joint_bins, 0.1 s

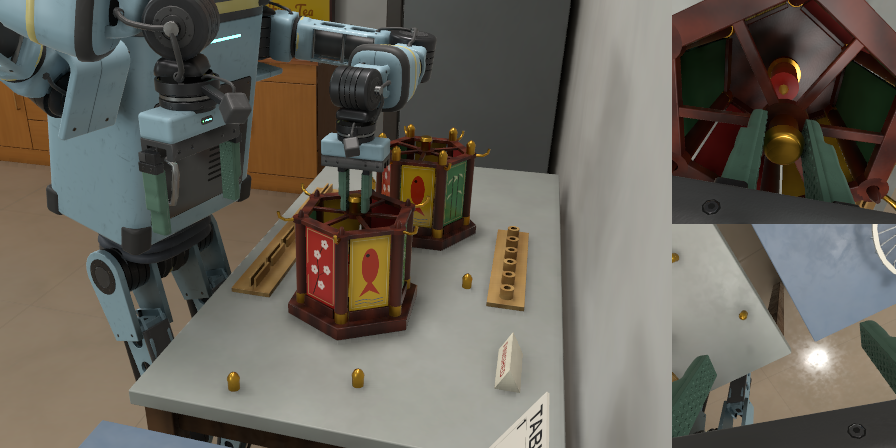R joints -17 128 27 105 121 -77 29, 412 -381 371, 0 0 -100, 0 -100 0, 110. L joints 93 24 -89 111 83 -91 9, 377 54 209, 1 -1 -100, -98 -21 -1, 27. Torso joints 508. Base. Camera 939 -935 690, -47 78 -42, 85 52 0

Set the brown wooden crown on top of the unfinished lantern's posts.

128 128 128 128 128 128 128 255 128 128 128 128 128 128 128 92 128 128 128 128
